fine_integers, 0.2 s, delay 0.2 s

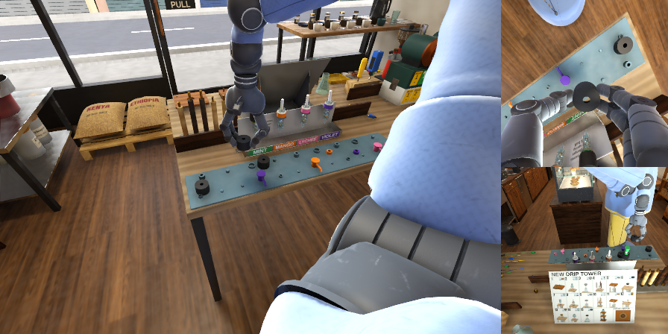R 546 -464 968, 3 2 -100, 89 46 4, 36, tips 0 -29 176, 15 29 178, -15 30 177. Base. Camera 113 -66 1374, 54 -52 -66, -70 -71 0
54617,-46408,96789,16291,26686,515,3616,0,-2901,17609,1517,2925,17791,-1517,3005,17748,0,0,0

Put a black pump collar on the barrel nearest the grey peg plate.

56025,-56569,102443,11622,29037,429,2149,0,-1930,17283,1517,2094,17531,-1517,2232,17560,-3,-1,-3
